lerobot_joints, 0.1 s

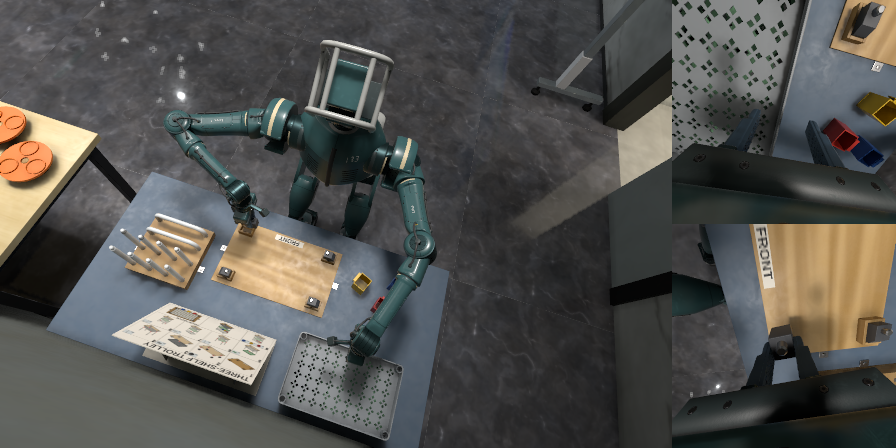R joints 82 72 -94 137 81 -79 149, 309 -239 759, 1 9 -100, 99 10 2, 27. L joints 100 23 -119 46 -65 80 -72, 624 254 801, -1 -1 -100, -100 0 1, 64. Torso joints 245. Base. Camera 763 111 1949, -42 -3 -91, -30 95 10
{"right_j1.pos": 82.1, "right_j2.pos": 72.4, "right_j3.pos": -94.1, "right_j4.pos": 136.7, "right_j5.pos": 81.2, "right_j6.pos": -78.9, "right_j7.pos": 148.9, "right_grip.pos": 25, "left_j1.pos": 99.6, "left_j2.pos": 22.6, "left_j3.pos": -118.7, "left_j4.pos": 45.7, "left_j5.pos": -65.2, "left_j6.pos": 79.6, "left_j7.pos": -71.8, "left_grip.pos": 58, "t1.pos": 244.5, "forward.pos": 0.0, "left.pos": 0.0, "turn_left.pos": 0.0}

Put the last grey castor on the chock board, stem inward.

{"right_j1.pos": 81.2, "right_j2.pos": 75.2, "right_j3.pos": -94.8, "right_j4.pos": 136.1, "right_j5.pos": 78.9, "right_j6.pos": -81.5, "right_j7.pos": 151.3, "right_grip.pos": 0, "left_j1.pos": 99.6, "left_j2.pos": 22.8, "left_j3.pos": -118.8, "left_j4.pos": 46.0, "left_j5.pos": -65.3, "left_j6.pos": 79.3, "left_j7.pos": -71.7, "left_grip.pos": 58, "t1.pos": 244.5, "forward.pos": 0.0, "left.pos": 0.0, "turn_left.pos": 0.0}
